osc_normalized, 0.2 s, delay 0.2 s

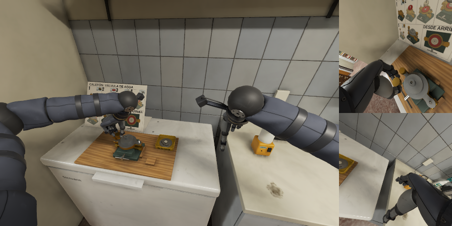R 561 5 222, 0 0 -100, 100 0 0, 96, tips 15 -12 123, 21 106 124, 4 106 125, -13 107 122, -28 104 102. L 475 444 152, 0 0 -100, -1 -100 0, 19, tips 15 -29 125, 24 -63 126, 6 -64 125, -11 -42 56, -22 -42 51. Base. Camera 133 36 554, 78 35 -52, 40 -92 0

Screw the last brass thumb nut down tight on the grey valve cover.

[0.000, 0.000, 0.000, 0.000, 0.000, 0.000, -1.00, 0.000, 0.000, 0.000, 0.000, 0.000, 0.000, 0.000, 0.000, 0.000, 0.000, 0.000, 0.000, 0.000, 0.000, 0.000, 0.107, -0.164, -0.076, -0.001, -0.002, 0.381, 0.91, 0.000, 0.000, 0.000, 0.000, 0.000, 0.000, 0.000, 0.000, 0.000, 0.000, 0.000, 0.000, 0.000, 0.000, 0.000, 0.000, 0.000, 0.000]
